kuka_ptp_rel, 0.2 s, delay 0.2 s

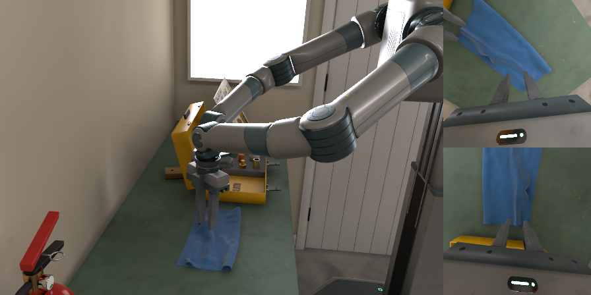R joints 67 -9 -102 43 82 -62 -33, 656 132 54, 1 11 -99, 100 -4 1, 35. L joints 59 43 -79 81 -111 76 88, 639 336 95, 0 0 -100, -76 65 0, 36. Torso joints 903. Base. Camera 505 1322 738, 9 -92 -38, -99 -11 3

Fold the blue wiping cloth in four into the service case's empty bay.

R: PTP_REL {A1 0.06, A2 0.09, A3 -0.12, A4 0.17, A5 0.09, A6 0.08, A7 0.08}
L: PTP_REL {A1 0.01, A2 -0.01, A3 -0.01, A4 0.07, A5 -0.04, A6 0.03, A7 0.08}
